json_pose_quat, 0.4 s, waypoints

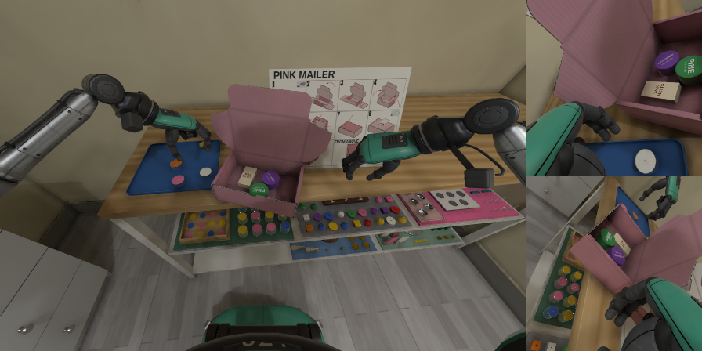R 434 -246 107, 20 -5 -98, 25 97 0, 31, tips 15 24 124, 24 70 126, 7 70 126, -10 40 66, -22 39 60. L 523 201 109, 1 0 -100, -58 82 -1, 63, tips 15 -8 124, 24 -86 125, 6 -86 126, -10 -40 66, -21 -39 59. Base. Head 0 41. Camera 139 0 440, 66 0 -75, 0 -100 0
{"right": {"position": [0.434, -0.246, 0.107], "rotation": [0.104, 0.123, 0.987, -0.013], "gripper": 0.031, "thumb": [0.015, 0.024, 0.124], "index": [0.024, 0.070, 0.126], "middle": [0.007, 0.070, 0.126], "ring": [-0.010, 0.040, 0.066], "little": [-0.022, 0.039, 0.060]}, "left": {"position": [0.523, 0.201, 0.109], "rotation": [0.003, -0.302, 0.953, -0.003], "gripper": 0.063, "thumb": [0.015, -0.008, 0.124], "index": [0.024, -0.086, 0.125], "middle": [0.006, -0.086, 0.126], "ring": [-0.010, -0.040, 0.066], "little": [-0.021, -0.039, 0.059]}, "base": [0.000, 0.000, 0.000], "head": [0.001, 0.719]}

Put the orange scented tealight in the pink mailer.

{"right": {"position": [0.434, -0.247, 0.107], "gripper": 0.032, "index": [0.024, 0.071, 0.126], "little": [-0.021, 0.039, 0.059]}, "left": {"position": [0.553, 0.271, 0.109], "rotation": [0.003, -0.502, 0.865, 0.000], "gripper": 0.053, "thumb": [0.015, -0.016, 0.124], "index": [0.023, -0.081, 0.125], "middle": [0.006, -0.080, 0.125]}, "head": [-0.002, 0.719]}
